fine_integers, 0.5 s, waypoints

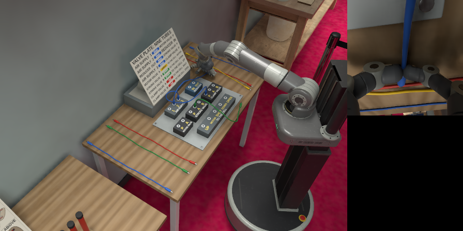R 481 -602 846, -18 -34 -92, 77 -63 8, 0, tips 0 -15 157, 30 121 160, 0 7 160, -30 121 160. Base. Camera 625 1178 2344, 3 -67 -74, -100 -5 0
48117,-60191,84565,26040,12108,-4621,0,0,-1475,15696,3034,12109,16019,0,670,16026,-3035,12149,15994,0,0,0

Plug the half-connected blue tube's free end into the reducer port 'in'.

48156,-60160,84429,26050,12100,-4608,0,0,357,14630,3034,11100,16775,0,-2111,13923,-3034,10551,17119,-12,0,-1
